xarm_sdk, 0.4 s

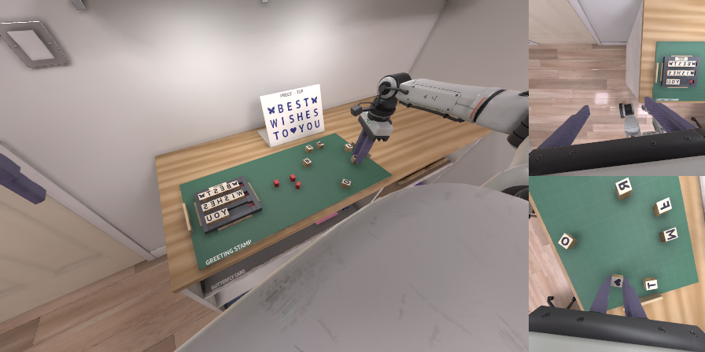R 347 -635 42, 0 0 -100, 81 -59 0, 25. L 440 199 297, 0 0 -100, 0 -100 0, 128. Base. Camera 135 -46 492, 55 -39 -74, -58 -82 0
right.set_servo_cartesian([347.1, -635.4, 41.5, -180.0, 0.1, 53.9])
right.set_gripper_position(167)
left.set_servo_cartesian([440.3, 199.2, 297.1, -180.0, 0.0, 0.0])
left.set_gripper_position(850)
base.move(0.0, 0.0, 0.0)

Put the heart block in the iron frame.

right.set_servo_cartesian([355.0, -582.2, 78.4, -179.8, -0.1, 56.7])
right.set_gripper_position(141)
left.set_servo_cartesian([440.1, 199.4, 297.2, -180.0, 0.0, 0.0])
